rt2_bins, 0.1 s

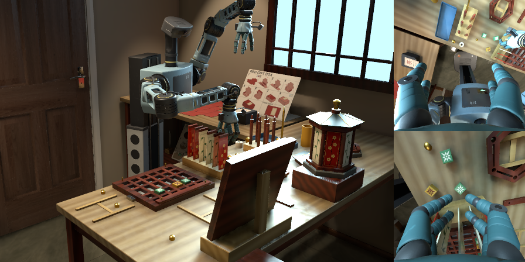R 451 -185 140, -1 0 -100, 85 -53 0, 22, tips 18 -19 131, 19 18 131, -19 19 131, -19 -19 131. L 396 115 503, 0 0 -100, 0 -100 0, 112, tips 19 66 131, 19 -66 131, -19 -66 131, -19 66 131. Base. Camera 1139 -1913 765, -42 86 -30, 90 44 2

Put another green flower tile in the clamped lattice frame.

0 127 128 119 128 128 128 205 128 128 128 128 128 128 128 128 128 128 128 128 128 128 128 128 128 128 0 128 128 128 128 128 128 128 128 128 128 128 128 128 128 128
